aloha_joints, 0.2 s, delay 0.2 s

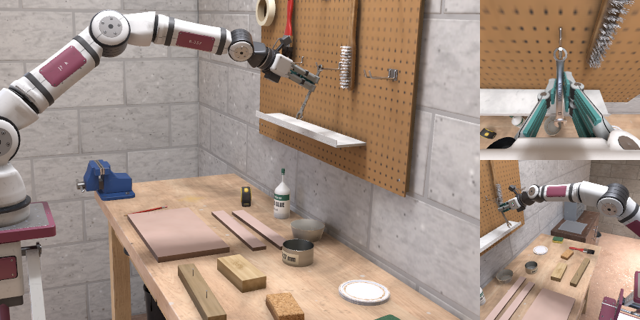R joints 72 48 -33 58 55 18 146, 137 -874 504, 0 -90 -43, -100 0 0, 12. Torso joints 586. Camera -1398 -8 697, 89 -38 -24, -39 -92 1
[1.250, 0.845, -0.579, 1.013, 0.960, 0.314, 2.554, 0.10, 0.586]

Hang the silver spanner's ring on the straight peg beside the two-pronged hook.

[1.541, 0.802, 0.054, 1.121, 0.973, -0.098, 2.149, 0.00, 0.586]
